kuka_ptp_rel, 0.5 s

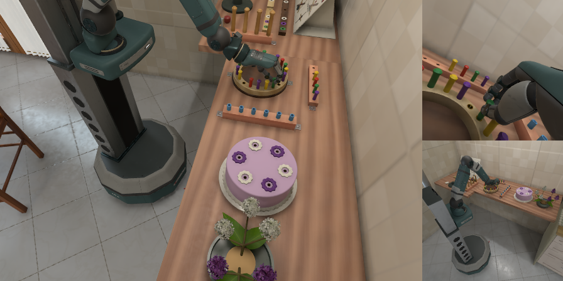R joints -10 31 116 -30 13, 675 129 938, 42 21 -88, 90 -3 43, 4, tips 16 39 123, 22 59 125, 4 57 125. Torso joints 589. Base. Camera 804 -607 1537, -27 53 -80, 89 45 0

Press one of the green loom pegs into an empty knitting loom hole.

PTP_REL {A1 0.01, A2 1.35, A3 -0.20, A4 -1.22, A5 0.01}
GRIP(0.0)
SET_thumb({thumb_x 1.8, thumb_y 0.9, thumb_z -0.6})
SET_index({index_x -0.5, index_y 0.0, index_z -0.5})
SET_middle({middle_x -0.4, middle_y -1.0, middle_z -0.7})
